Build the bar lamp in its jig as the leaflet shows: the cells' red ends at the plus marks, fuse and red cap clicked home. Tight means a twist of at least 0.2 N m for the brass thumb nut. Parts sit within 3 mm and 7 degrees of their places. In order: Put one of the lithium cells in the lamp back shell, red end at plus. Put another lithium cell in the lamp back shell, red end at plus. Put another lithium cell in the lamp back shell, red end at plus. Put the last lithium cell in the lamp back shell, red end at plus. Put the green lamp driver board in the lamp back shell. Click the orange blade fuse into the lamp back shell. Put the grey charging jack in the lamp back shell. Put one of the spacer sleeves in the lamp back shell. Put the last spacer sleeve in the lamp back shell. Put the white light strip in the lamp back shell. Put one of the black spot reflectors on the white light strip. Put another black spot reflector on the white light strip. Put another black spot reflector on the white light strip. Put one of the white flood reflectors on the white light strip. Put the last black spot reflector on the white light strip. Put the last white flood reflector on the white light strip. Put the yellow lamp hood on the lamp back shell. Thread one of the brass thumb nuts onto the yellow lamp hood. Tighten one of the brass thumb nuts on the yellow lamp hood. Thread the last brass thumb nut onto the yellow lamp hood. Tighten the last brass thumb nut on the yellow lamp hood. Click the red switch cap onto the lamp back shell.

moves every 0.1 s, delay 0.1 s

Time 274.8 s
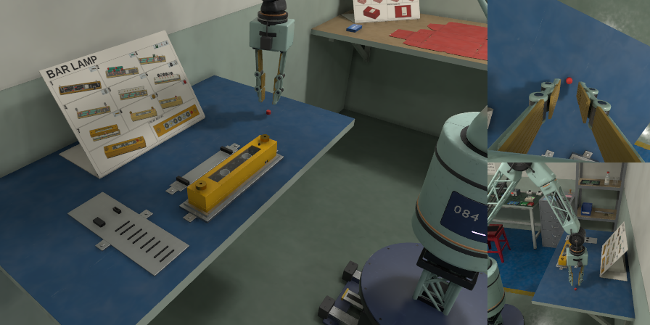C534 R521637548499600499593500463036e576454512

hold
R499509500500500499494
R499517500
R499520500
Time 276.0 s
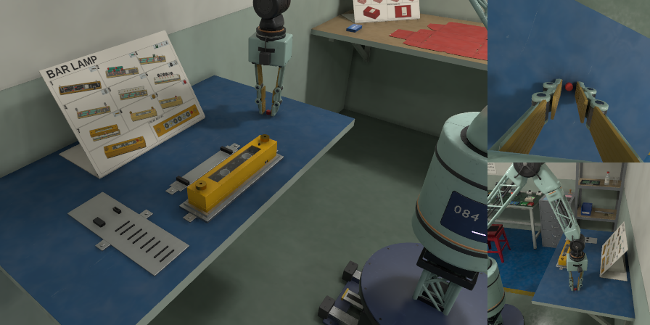C534 R521648548501600500593499463030e569460516

hold
hold
hold
hold
hold
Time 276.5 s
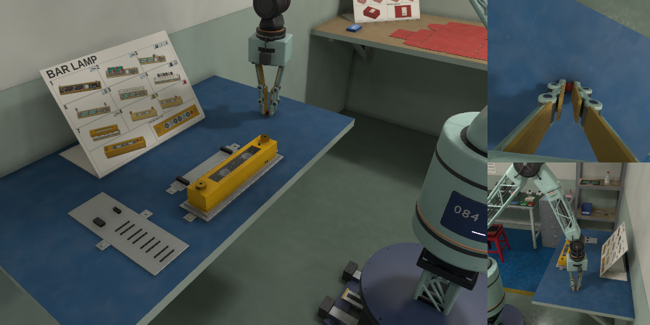C534 R521648548501600500593499463014e569460516

R500499499
R499491497500502500500
R499481492500504500500
R497474477500505500500
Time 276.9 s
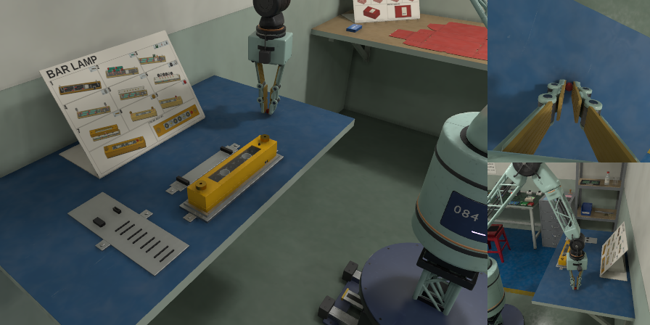C534 R521645547501600501592500461014e570459515

R494474461500506500500
R491477450500506500500
R491481445499505499500
R491484443498504499500
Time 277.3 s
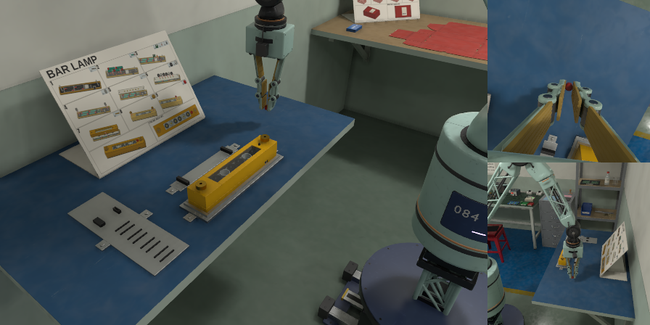C534 R519635532500600502589501454014e574451501

R491486442497504500500
R491487441497504500500
R492489442497504500500
R492492442497504500500
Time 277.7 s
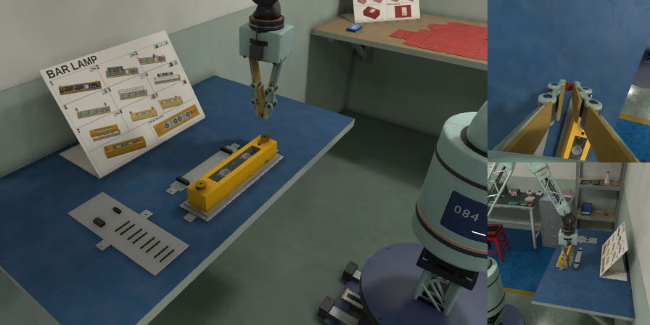C534 R514628504500600503585501448014e576445484

R491494443497504500500
R491498448497505500500
R493504457497506500500
R496510473497504500500
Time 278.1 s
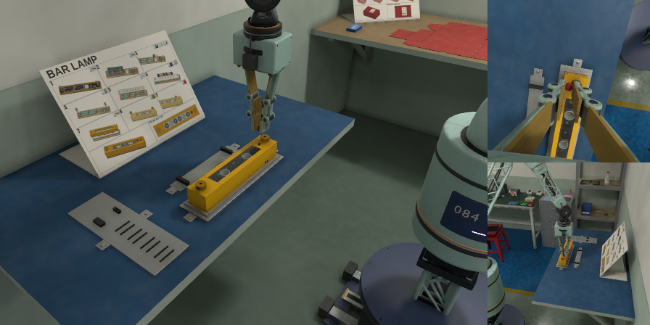C534 R511626480500600502581501442014e575443469

R498513487
R499509496
hold
R500500501
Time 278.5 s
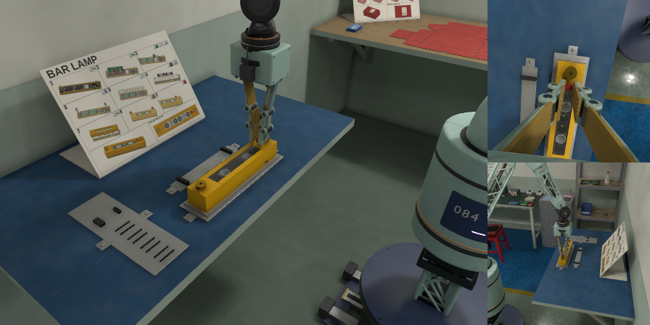C534 R510630475501600500580500440014e571445466

hold
R500501500500501500500
R500502501
R500504501
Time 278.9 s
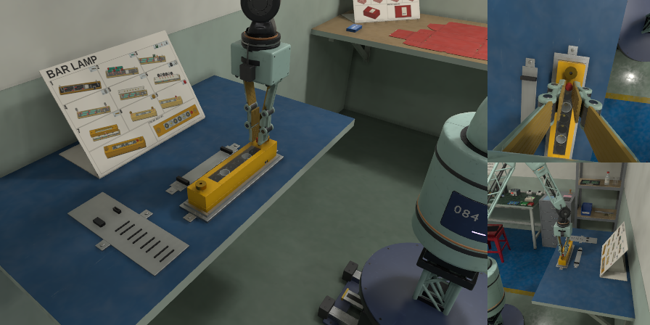C534 R510630475500600500579500439014e571445467

R500506501
R500506500
R500505500
R500505500500500501500
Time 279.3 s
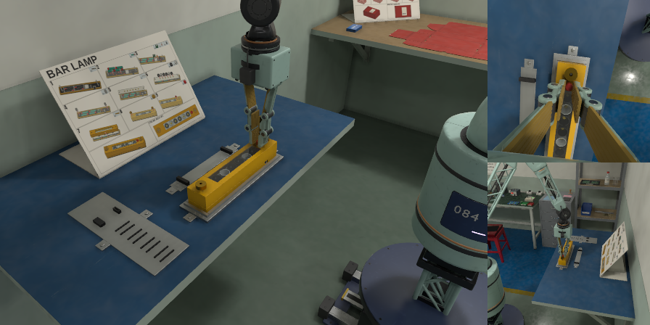C534 R510632475500600500579500439014e570446467

hold
R500500500
hold
hold
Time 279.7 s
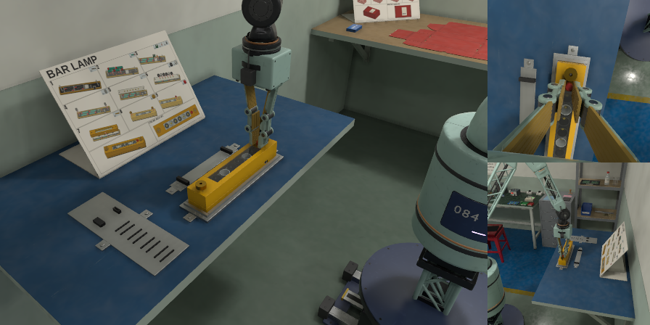C534 R510633475500600500579500439014e570446467

hold
hold
hold
R500500500500500500530
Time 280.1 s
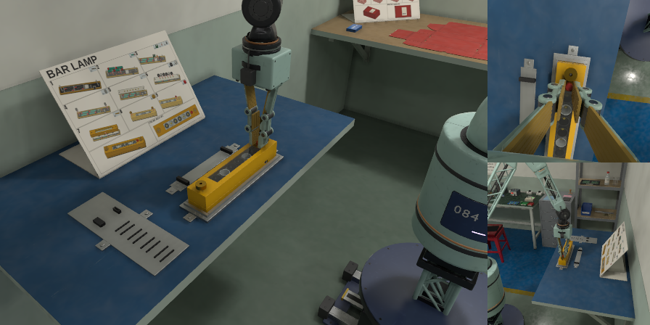C534 R510633475500600500579500439014e570446467

hold
hold
hold
R500500500
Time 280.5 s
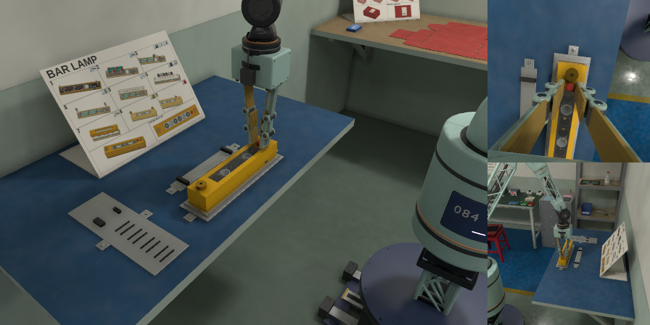C534 R510633475500600500579500439033e570446467

hold
hold
R500492500
R500479500
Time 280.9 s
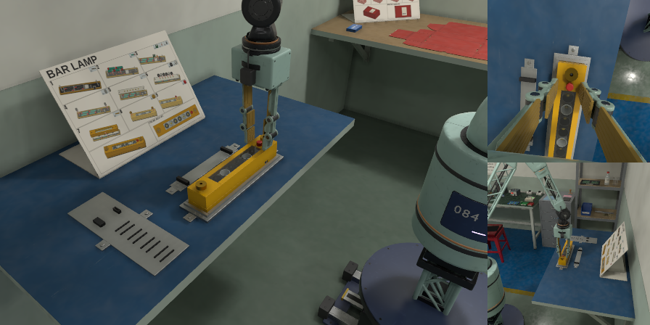C534 R510632475500600500579500439044e570446467

R501466500
R500459500
R500461500
R499470500
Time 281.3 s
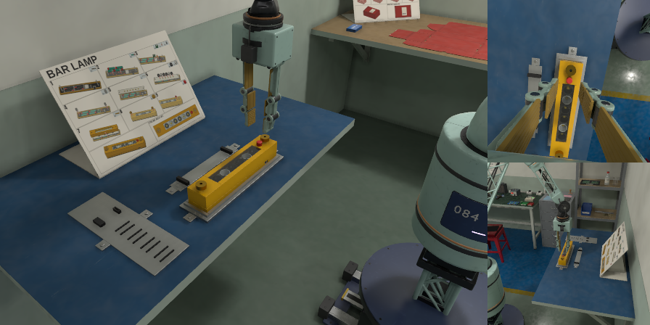C534 R510619475499600500579501439044e580439466

R499484500
R500494500
hold
hold
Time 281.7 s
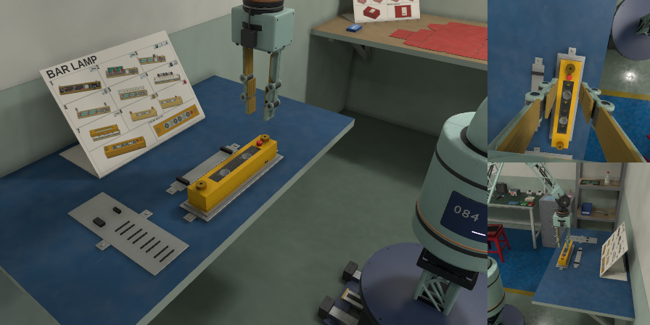C534 R510610475499600500579500439044e587436465

hold
hold
hold
hold
